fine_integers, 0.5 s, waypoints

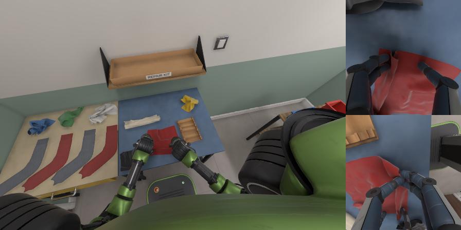R 330 -86 822, 1 7 -100, -100 9 0, 0, tips 0 -6 144, 12 3 146, -12 1 145. L 401 82 797, -1 1 -100, 100 3 -1, 60, tips 0 40 145, 12 -38 147, -12 -38 146. Base. Camera 98 -16 1669, 51 -12 -85, -23 -97 0
33010,-8645,82244,-20773,22842,736,0,0,-628,14390,1152,268,14634,-1151,147,14512,40112,8190,79685,-21826,-22478,17,6033,0,3953,14543,1151,-3816,14650,-1152,-3764,14647,0,0,0

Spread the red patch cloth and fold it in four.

32703,-9012,82020,-20724,22989,668,0,0,1769,12935,1152,-1815,13468,-1151,-1678,13452,39563,8197,79536,-21825,-22487,25,12077,0,6789,14509,1152,-7532,14356,-1152,-7559,14356,1,0,0
